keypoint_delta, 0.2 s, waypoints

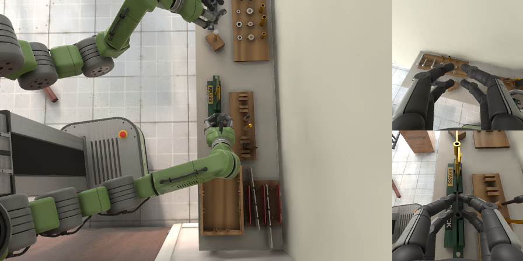R 76 1202 202, -1 77 64, 100 -1 3, 1, tips 18 -8 146, 18 9 146, -18 12 147, -18 -13 147. L 57 939 478, 71 69 17, 22 1 -98, 11, tips 18 13 146, 18 -14 147, -18 -14 146, -18 14 146. Camera 1261, 0 99 14, 100 0 0

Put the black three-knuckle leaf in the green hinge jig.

R500501500494500501505500501t500495500i500505500m500504500r500497500 L500500500t500500500i500500500m500500500r500500500
